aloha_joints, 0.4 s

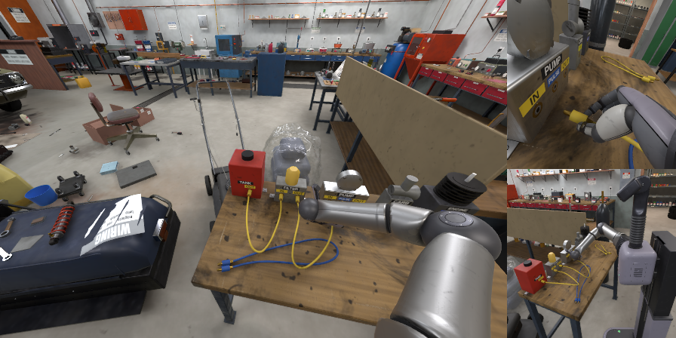R joints 110 65 42 109 52 95 10, 447 -412 44, 48 -36 -80, -61 -80 0, 4, tips 13 27 104, 14 49 105, 5 37 54, -8 34 48. Torso joints 770. Base. Camera 134 -21 613, 75 -17 -64, -22 -98 0
[1.919, 1.137, 0.732, 1.898, 0.903, 1.659, 0.167, 0.05, 0.013, 0.027, 0.104, 0.014, 0.049, 0.105, 0.005, 0.037, 0.054, -0.008, 0.034, 0.048, 0.770, 0.000, 0.000, 0.000]

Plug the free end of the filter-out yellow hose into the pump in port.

[2.020, 1.242, 0.672, 1.963, 0.735, 1.511, -0.105, 0.00, 0.016, 0.054, 0.092, 0.018, 0.024, 0.091, 0.005, 0.038, 0.053, -0.008, 0.036, 0.047, 0.770, 0.000, 0.000, 0.000]
